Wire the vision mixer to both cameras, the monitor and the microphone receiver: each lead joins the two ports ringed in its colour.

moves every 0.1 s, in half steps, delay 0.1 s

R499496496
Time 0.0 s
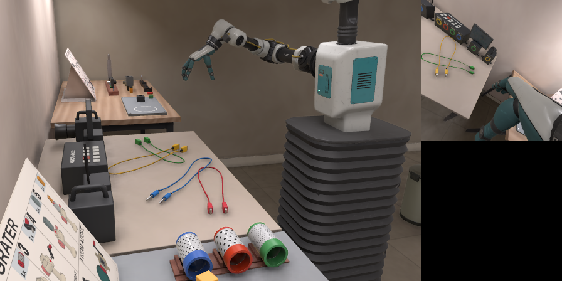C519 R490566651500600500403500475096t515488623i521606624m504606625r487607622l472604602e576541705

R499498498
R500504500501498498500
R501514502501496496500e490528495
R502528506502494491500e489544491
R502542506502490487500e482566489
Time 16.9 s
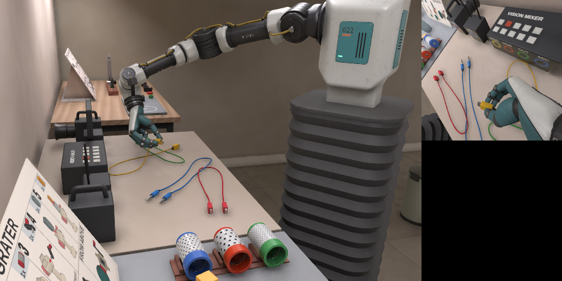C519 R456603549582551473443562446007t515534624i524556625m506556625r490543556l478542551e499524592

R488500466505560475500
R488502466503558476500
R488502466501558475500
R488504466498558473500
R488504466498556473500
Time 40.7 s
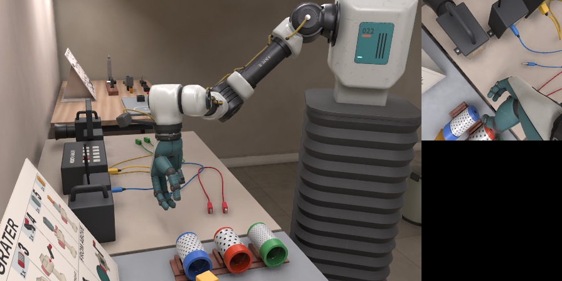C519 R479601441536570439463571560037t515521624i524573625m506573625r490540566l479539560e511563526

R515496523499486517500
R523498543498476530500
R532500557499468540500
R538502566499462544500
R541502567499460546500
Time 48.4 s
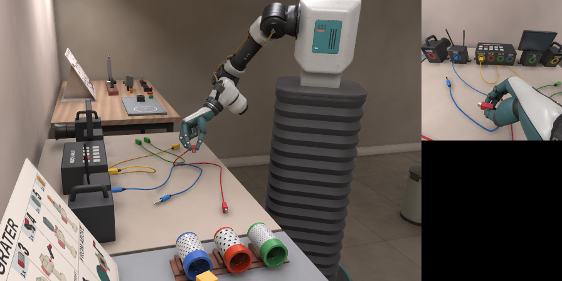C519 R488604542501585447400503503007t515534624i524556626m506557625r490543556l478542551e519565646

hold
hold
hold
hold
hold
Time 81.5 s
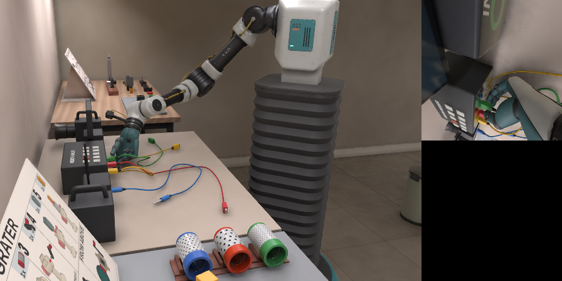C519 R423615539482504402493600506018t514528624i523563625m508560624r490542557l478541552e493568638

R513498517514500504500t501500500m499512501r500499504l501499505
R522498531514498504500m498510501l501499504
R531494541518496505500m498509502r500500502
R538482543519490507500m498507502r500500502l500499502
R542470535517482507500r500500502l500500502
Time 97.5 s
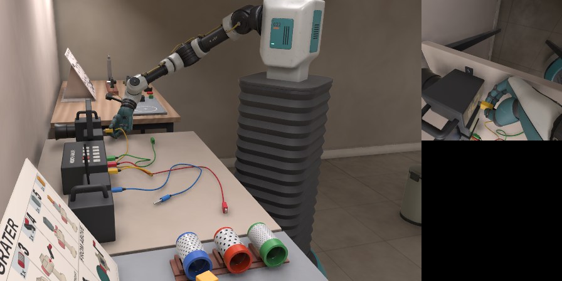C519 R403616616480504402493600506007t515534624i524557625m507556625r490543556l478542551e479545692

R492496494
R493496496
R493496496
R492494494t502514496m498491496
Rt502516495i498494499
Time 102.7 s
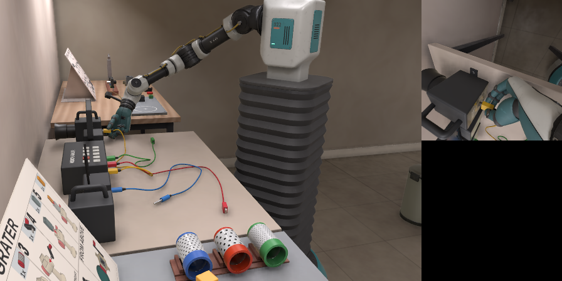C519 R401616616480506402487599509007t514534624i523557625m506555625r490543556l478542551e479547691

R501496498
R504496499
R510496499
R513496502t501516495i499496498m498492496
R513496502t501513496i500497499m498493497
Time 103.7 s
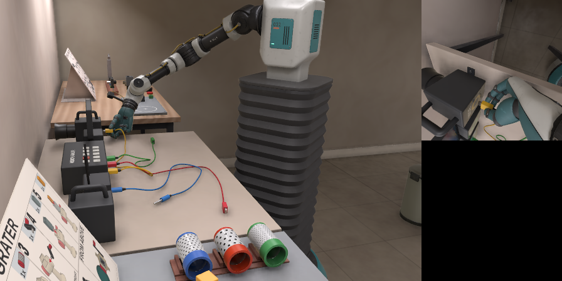C519 R403616617479506402487599509007t515534625i524558625m506555626r490543556l478542551e479545694

R496492495497494490500
R492492494497496490500
R491494492
R491494492
R492494494
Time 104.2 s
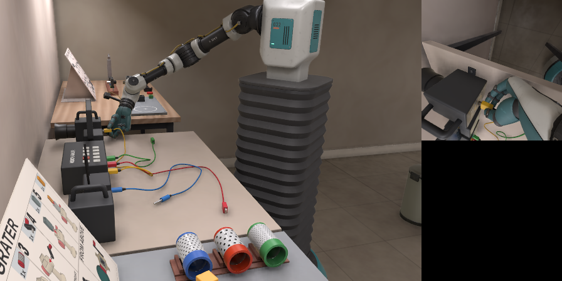C519 R402616616482506402492599507007t515534625i524557625m506555626r490543556l478542551e478546691

Rt502514495i499495498m500492496
Rt502516495i498494498m500491496
Rt503518494i498493497m499491496
hold
hold
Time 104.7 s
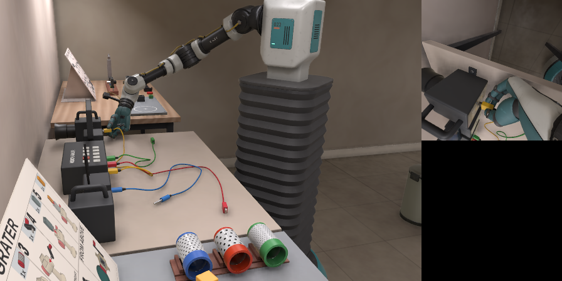C519 R402616616483506402492599507007t514534624i523557625m507555625r490543556l478542551e478547690

R504494499
R511496501
R511498501
R508500500500500500500t501513496i500496499m500493497
R501498498
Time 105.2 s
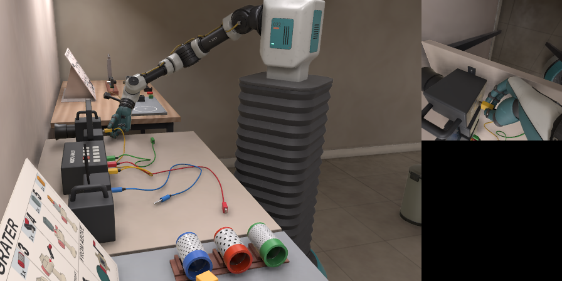C519 R402616616482506402492599507007t515534624i523557625m505555625r490543556l478542551e478546691

R497498497
R494496495i499495498
R494496495
R494494495
R494494495t502514495i499494498m500492496
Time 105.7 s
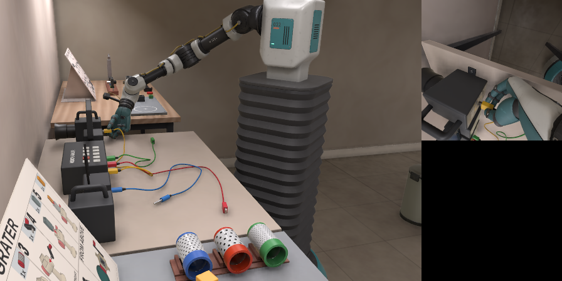C519 R402616616483506402492599507007t514534624i523557625m506555626r490543556l478542551e478547690

R494494495t502516495m500491496
Rt503518494i499493497m500491495
Rm499491496
hold
Ri499494498
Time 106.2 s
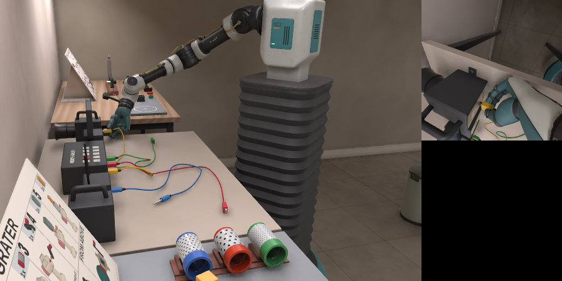C519 R401616616483506402492599507007t514534624i523557624m506555625r490543556l478542551e478547690

R501496496
R508496500
R513498500
R510498499t502515495i499494498m500492496
R505496496t501512496i499495498m500493496
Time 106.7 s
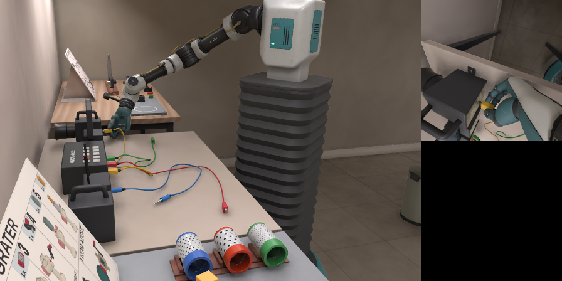C519 R402616616482506402492599507007t515535624i523557625m506555625r490543556l478542551e478546691

R499496496
R496496495m500493497
R494496495t501513496
R494496495
R493494496t502514496
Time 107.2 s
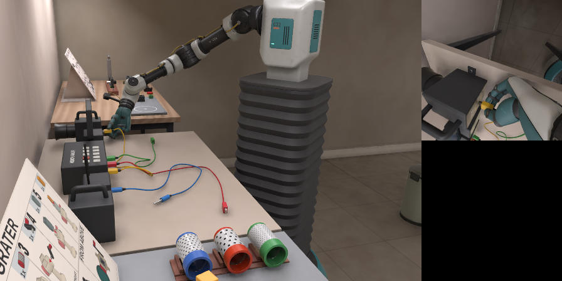C519 R402616615483506402492599507007t515534624i523557625m507555625r490543556l478542551e478547690

Rt502516495i499494498m499492496
Rt503517494m499491496
Rt503518494i499493498
R496496495
hold
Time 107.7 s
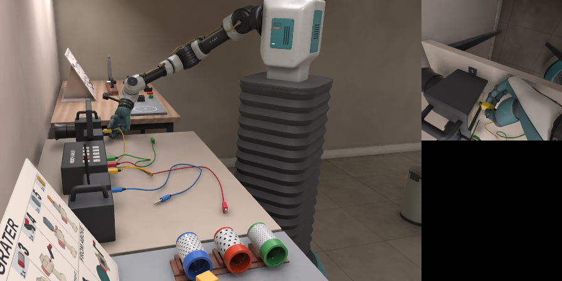C519 R402616615483506402492599507007t514534624i523557625m506555625r490543556l478542551e478548690

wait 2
R499496496
R501496498
R508496498500500500500
R513496500
R513496502t503515495i500494498m499492496
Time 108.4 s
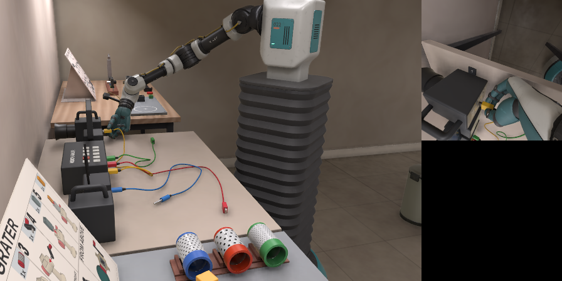C519 R402616615483505402492599507007t515534624i523557625m506555625r490543556l478542551e478547690

R511496503t502513496i500496498
hold
Ri499495498m500493497
hold
hold
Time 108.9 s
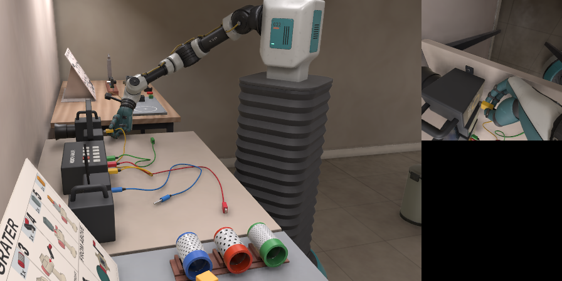C519 R404616616483506402492599507007t515534624i524558625m506555625r490543556l478542551e478546692

R499496498501500502500
R495496497502502506500
R491496497
R490494495
R490494495
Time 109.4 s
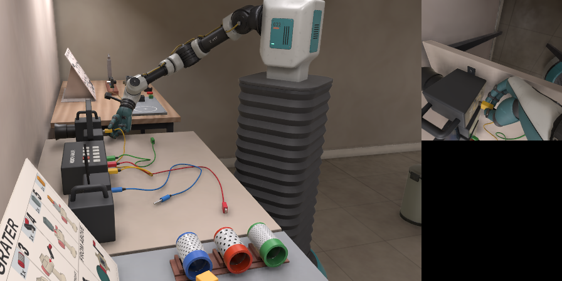C519 R402616616482506402490599508007t515534624i524558625m507556626r490543556l478542551e479546692

R493494496
Rt502514495i499494498m499492496
R494496495499502502500t503516495
Rt503518494i499493498m499491496
hold
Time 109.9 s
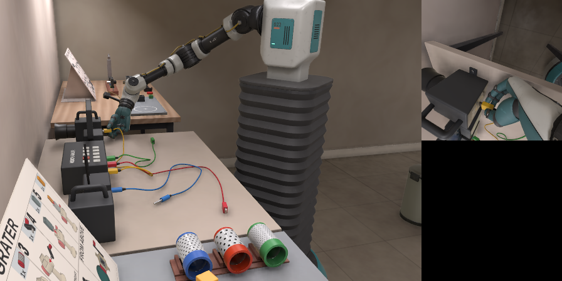C519 R401616616482506402490599508007t514534624i523557625m506555625r490543556l478542551e479547690

R496494495
R501494496
R508496500
R511496501
R508498506t503515495i499494497m499492496
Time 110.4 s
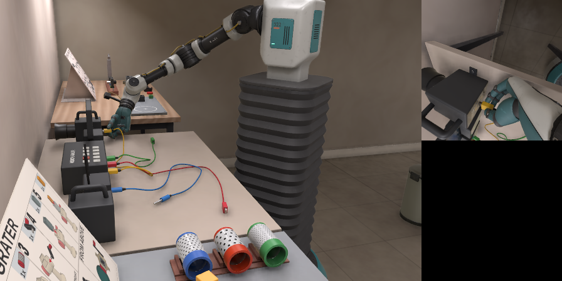C519 R402616616481505402489599507007t515534624i524557625m506555625r490543556l478542551e479547691

R503496503t502513496i499495498m499493497
R499496502
R495496497
R494496495
R494496495
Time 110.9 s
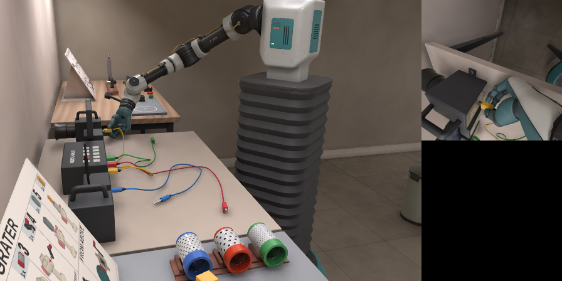C519 R402616617481505402489599507007t515534624i524557625m506556626r490543556l478542551e478546691

R494496495
R494494495t503514496m500492496
Rt503516495i498493498m500491496
Rt504518494i498493497
hold
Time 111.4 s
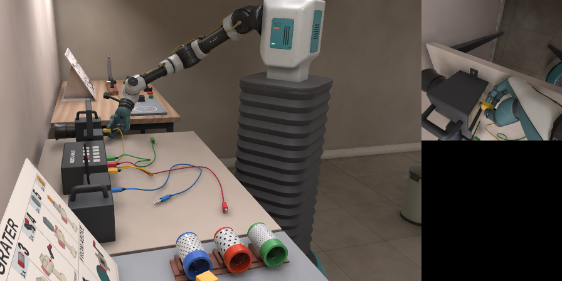C519 R401616616481505402489599507007t514534624i523557625m506555625r490543556l478542551e478547690

hold
R496498495493500498500t505526490i499489496m499487493
R494498493486500496500t505531487i498487495m498485492
R489498493486500496500
R487496491491500497500t506531486m500485492
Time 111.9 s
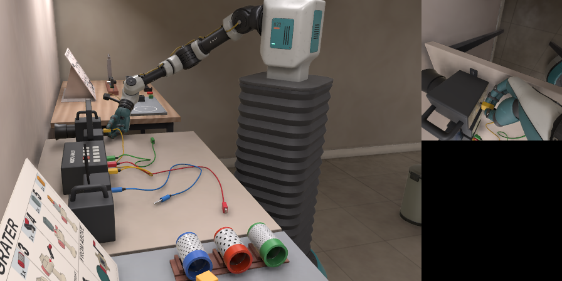C519 R400616616482501402491600503006t514535624i523556625m505555625r490543556l478542551e478548689

R486494489
R484492488
R481492487
R482492489
R484492488t506532486
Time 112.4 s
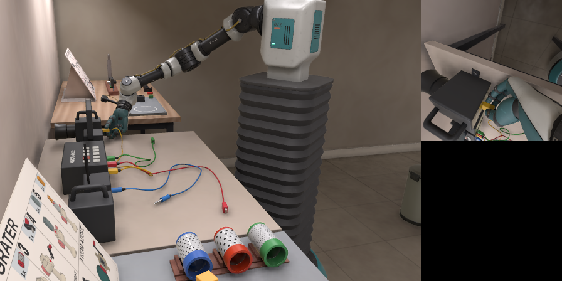C519 R399616616483498402493600499006t512535624i522556624m504554625r490543556l478542551e477550685

hold
R484492490
hold
hold
R491492492
R498494494
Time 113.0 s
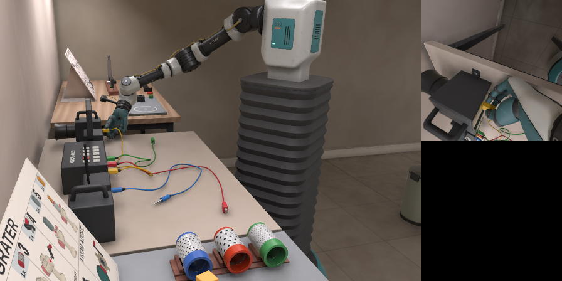C519 R399616616483498402493600499006t512534624i522556624m504554625r490543556l478542551e477551684

R503496497
R508496500
hold
R506498498
hold
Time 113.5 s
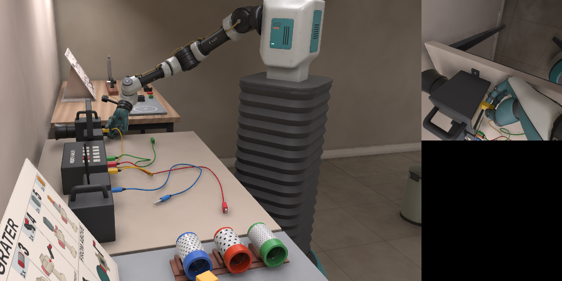C519 R399616616482498402492600499006t514535624i522556624m504555625r490543556l478542551e478549687

hold
R504496499500500500500t502517494i499494497m501492496
R502496499502500501500t499500500i500499500m500499500
R501496498507500502500t500498500i500502500m499502500
R499494498509500503500t500496500i500504500m499504500
R502492499514500504500t500492499i500511500m499512499r500499502l500499501
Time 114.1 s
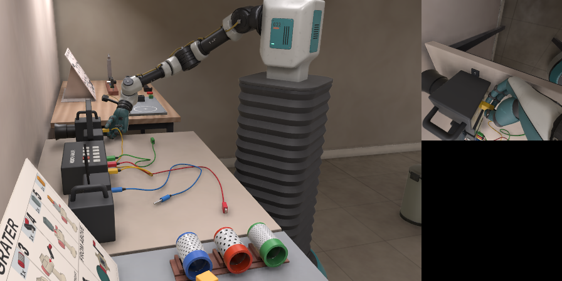C519 R399616616482500402491600501009t514532625i523557625m504555626r490543556l478542551e478549687

R502492499516500504500t501493499i501511500m500514499r500497503l501497503
R506494507516500504500t501496500i501506501m501514500r500498506l500499504
R511498516512500505500t501500501i501500501m503513501r500499504l500499503
R519498530514500504500t501501500m503512501l500500502
R529494539514498504500i500499500m503510501r500500502l500500503
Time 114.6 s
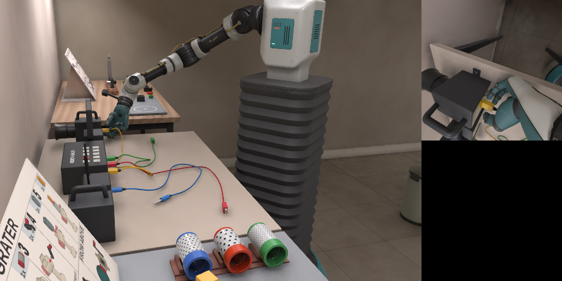C519 R400614616482510402488598513026t515525625i523568625m505565624r490540561l478540555e478545691

R535484540511490503500m502509501
R539474534504484501500m502505501r500500502l501500502
R536468523500482500500m500500501r500500502l501500502
R529470514498482501500m498494500r500500502
R518478505m498493500r500500502
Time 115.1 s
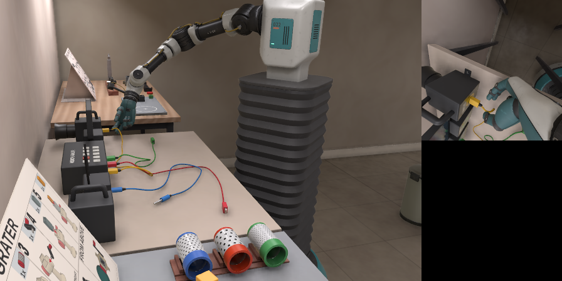C519 R408611625489517402485597518029t515526624i524567625m508575626r490540564l479540558e472526697

R509486502l500499501
R506492498499498498500m500497500
hold
hold
R513492496503492497500
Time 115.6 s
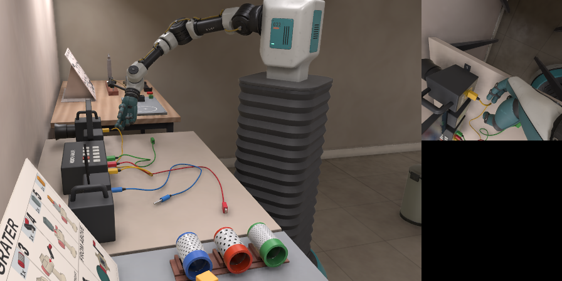C519 R410609626495516401484597517026t515526624i524567625m507567626r490540566l478539560e470520696

R526488488507484494500
R543480477514472490500
R558474470519462486500
R567470465522454483500
R565472466521454481500
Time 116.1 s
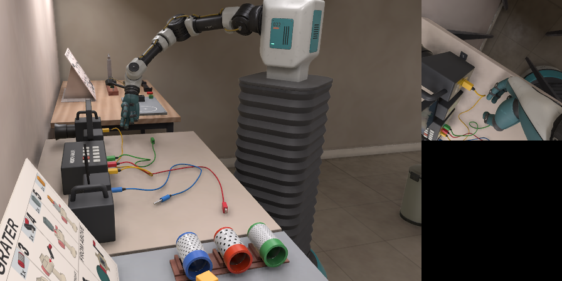C519 R418607622513523404487597522026t515526624i524567625m507567625r490540566l478539560e468515694

R553476474519464486500
R535482483514476490500
R520490492507488496500
R509494495
R504496499500498500500
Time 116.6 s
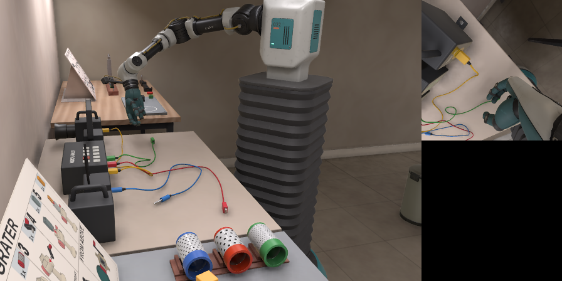C519 R429603617540533415491594532026t515526624i524567625m507567625r490540566l478539560e468520694

hold
hold
hold
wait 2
R504496501
hold
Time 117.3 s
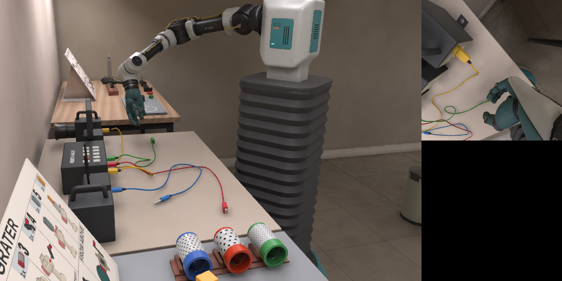C519 R430603617541533415491594532026t515526624i524567625m507567625r490540566l478539560e469520694

hold
R504496499
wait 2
B500500502
B501501508
B501503518
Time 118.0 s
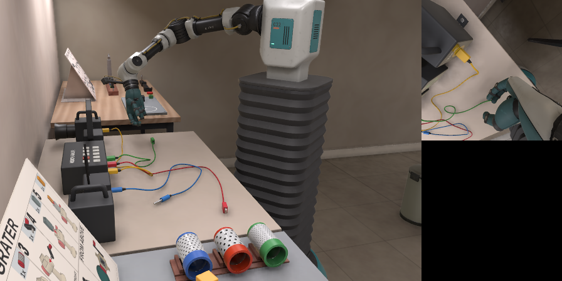C519 R430603616542533415490594532026t515526624i524567625m507567625r490540566l478539560e468520694

B502504528
B503506537
B503507545
B503509553
B504509560
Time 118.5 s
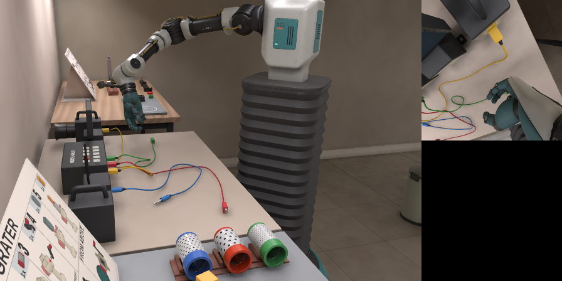C519 R434603595552533421486594531026t515526624i524567625m507567625r490540566l478539560e463519679

B505510566
B505511572
B505512576
B505513580
B505513582
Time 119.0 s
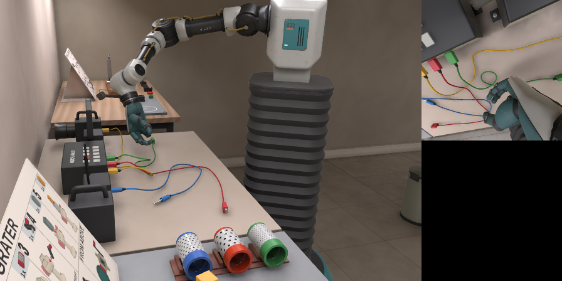C519 R451603554571533437479594526026t515526624i524567625m507567625r490540566l478539560e458520644

B505513583
B505513582
B505513583
B505512580
B505511575
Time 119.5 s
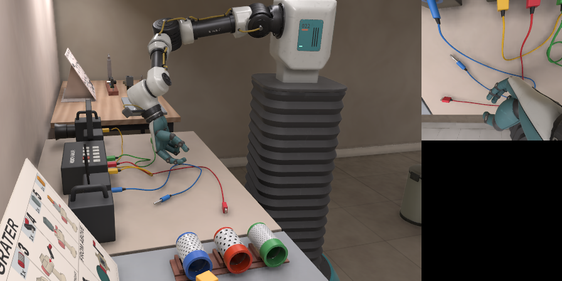C519 R484603514586533462472594518026t515526624i524567625m507567625r490540566l478539560e463520602

B505511571
B505511566
B504510560
B503508553
B503507544
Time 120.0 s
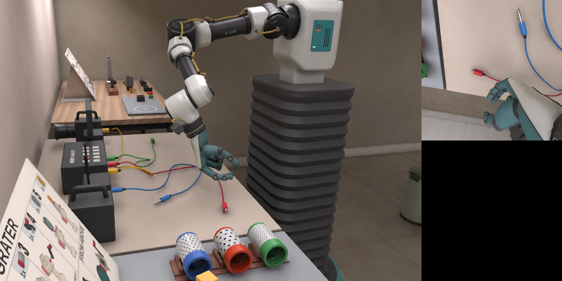C519 R519603490593533484468594511026t515526624i524567625m507567625r490540566l478539560e477520569

B503505535
B502504526
B501502517
B500501507
hold
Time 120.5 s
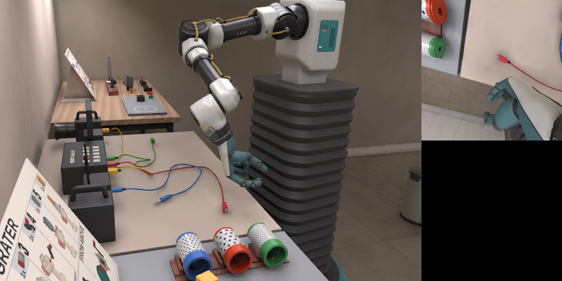C519 R534603482594533494467594508026t515526624i524567625m507567625r490540566l478539560e487520555

hold
hold
hold
hold
R490494503505500509500t500495500i500506500m500506500
R472492504510502518500
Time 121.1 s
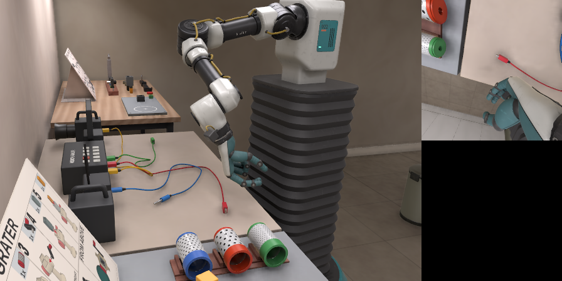C519 R534603483594533494467594508026t515526624i524567625m507567625r490540566l478539560e487520554

R450488507518504532500
R435488507525506543500
R427486507528508550500
R428488509524510553500
R429490513521514556500
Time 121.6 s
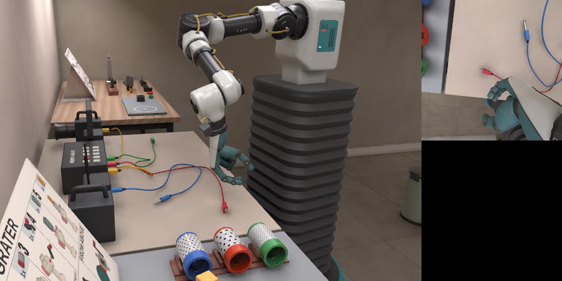C519 R521602484581558498444579523036t515522624i524573625m507573626r490540566l478539560e487515552

R429494515517516557500
R430496517513518557500
R429500519510520555500
R427502522508522554500
R425508527505522553500
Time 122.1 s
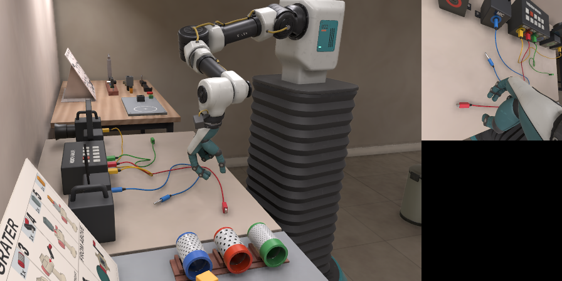C519 R501603486546589499419542542036t515521624i524573625m507573626r490540566l478539560e488525554

R423514529502520549500
R424522533499518546500
R429532536499514538500
R439536535498510528500
R457532525499506517500
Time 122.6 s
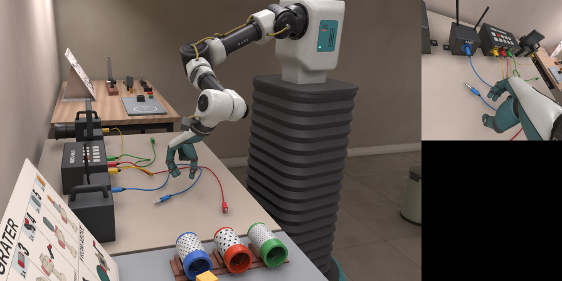C519 R481608493507600496417508556036t515521624i524573625m507573626r490540566l478539560e490537559

R474522518499504511500
R492512509
R499502504
hold
hold
